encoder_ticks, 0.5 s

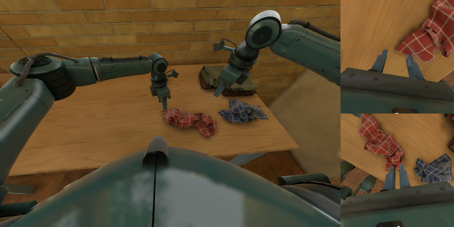R joints 85 59 -72 118 91 -93 13, 419 -220 199, 12 12 -99, 71 -70 0, 11. L joints 88 10 -100 73 93 -78 -7, 502 -4 67, -2 -4 -100, -94 -34 4, 47. Torso joints 372. Base. Head -5 52. Camera 104 -7 492, 61 -6 -79, -9 -100 0
3010,2718,1226,3388,3086,985,2197,11,3046,2156,908,2881,3108,1165,1970,47,372,0,0,2048,1989,2640

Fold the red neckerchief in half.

3010,2718,1226,3388,3086,985,2197,11,2994,2144,891,2849,3072,1204,1958,47,372,0,0,2048,1989,2639
